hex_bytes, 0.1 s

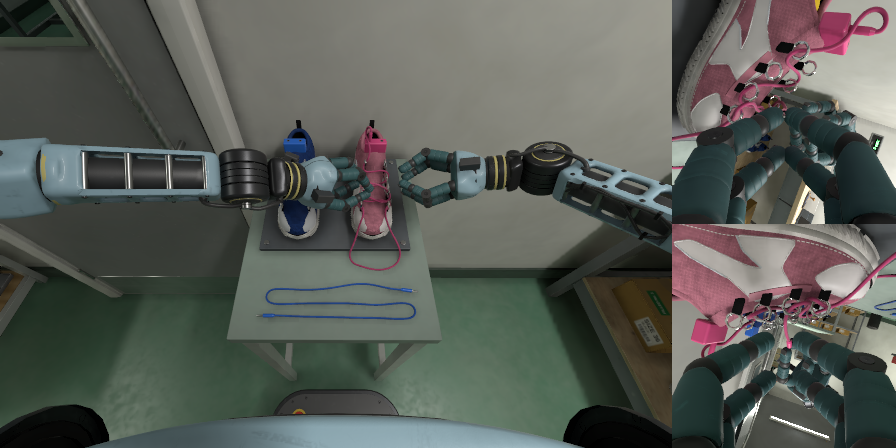R 138 408 380, -93 32 18, -8 31 -95, 14, tips 19 -15 131, 19 15 131, -19 15 131, -19 -15 131. L 45 403 362, 79 49 37, 37 -86 34, 0, tips 19 8 132, 19 -8 132, -19 -5 132, -19 7 132. Base. Head 0 55. Camera 1372, 0 83 56, 100 0 0

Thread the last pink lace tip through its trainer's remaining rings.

7CF80282D80A75A820DF28008008008008008008008008008008008007FA80D81B7BD7CB8D7FFF800800800800800800800800800800800800800800800800800
